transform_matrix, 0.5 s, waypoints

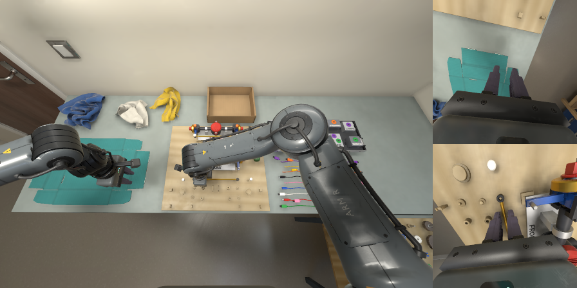R 371 63 31, 0 0 -100, 100 -1 0, 16. L 348 331 172, 0 0 -100, -100 1 0, 25. Base. Head 0 66. Camera 219 0 769, 41 0 -91, 0 -100 0
right matrix: 0.011 1.000 -0.001 0.371 1.000 -0.011 -0.002 0.063 -0.002 -0.001 -1.000 0.031; gripper: 0.016
left matrix: -0.008 -1.000 0.003 0.348 -1.000 0.008 0.000 0.331 0.000 -0.003 -1.000 0.172; gripper: 0.025
base: 0.000 0.000 0.000
head: -0.002 1.152

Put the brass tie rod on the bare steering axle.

right matrix: 0.012 1.000 -0.007 0.371 1.000 -0.012 -0.001 0.063 -0.001 -0.007 -1.000 0.030; gripper: 0.000
